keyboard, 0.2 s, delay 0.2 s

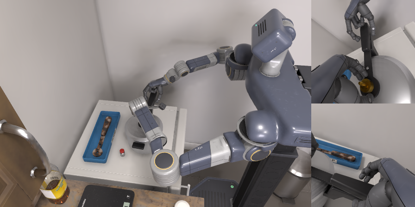R -39 890 984, -24 92 -31, -95 -17 26, 44, tips 15 17 125, 23 76 125, 7 76 125, -10 40 66, -21 39 60. L -81 877 811, -1 100 0, 10 0 -99, 37, tips 16 -21 124, 23 -73 125, 6 -73 126, -10 -40 64, -22 -40 58. Base. Camera 1894, -1 68 73, 100 2 0

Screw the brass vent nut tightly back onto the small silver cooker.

L> q16 little 0 0 1
